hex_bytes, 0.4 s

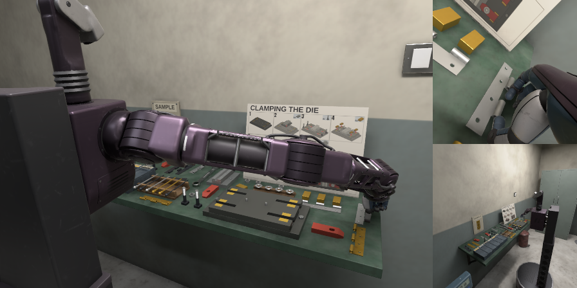R 419 462 701, 0 100 0, 51 0 86, 16, tips 14 19 90, 14 59 92, 6 37 61, -8 33 53, -18 34 48. Base. Camera 469, -1 29 96, 100 5 0

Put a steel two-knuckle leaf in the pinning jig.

81A819765805806B79CCD8008008008008008008007F580C80080080080C7F2812800800800
